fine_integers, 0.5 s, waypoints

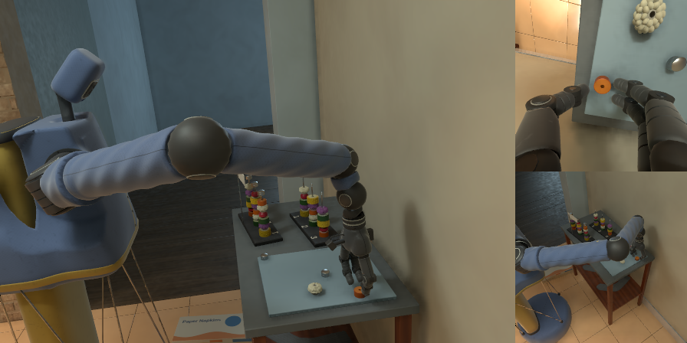R 863 -365 56, 7 0 -100, -16 99 -1, 40, tips 0 -32 177, 15 30 178, -15 30 178. Base. Camera 556 -1370 736, 5 95 -31, 99 -8 -9
86333,-36483,5605,-2417,30666,-20,3999,0,-3218,17682,1517,3042,17809,-1517,3021,17802,0,0,0

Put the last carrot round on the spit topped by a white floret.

86339,-36487,3646,-2427,30636,-11,838,0,-1609,17399,1517,1796,17620,-1517,1774,17650,-1,-1,0
